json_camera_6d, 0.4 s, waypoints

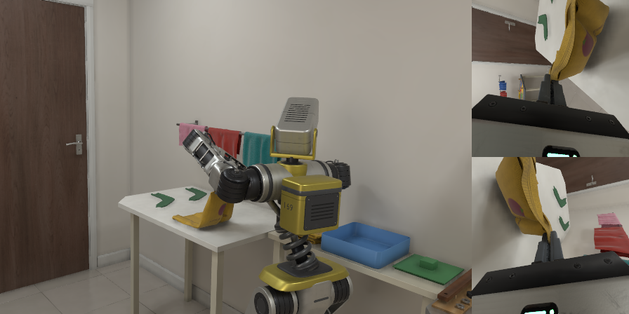R 13 141 1949, -63 31 71, -27 -95 17, 4. L -81 150 1861, -64 30 71, 26 95 -16, 3. Base. Camera 649, 4 -99 -16
{"right": {"position": [0.013, 0.141, 1.949], "rotation": [-0.725, 0.081, -0.683, -0.267, -0.948, 0.171], "gripper": 0.004}, "left": {"position": [-0.081, 0.150, 1.861], "rotation": [0.723, -0.082, 0.686, 0.264, 0.950, -0.164], "gripper": 0.003}, "base": [0.000, 0.000, 0.000]}

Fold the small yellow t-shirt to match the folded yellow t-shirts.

{"right": {"position": [0.040, 0.189, 1.926], "rotation": [-0.725, 0.080, -0.684, -0.290, -0.937, 0.197], "gripper": 0.001}, "left": {"position": [-0.053, 0.199, 1.837], "rotation": [0.723, -0.075, 0.687, 0.288, 0.937, -0.200], "gripper": 0.000}, "base": [0.000, 0.000, 0.000]}
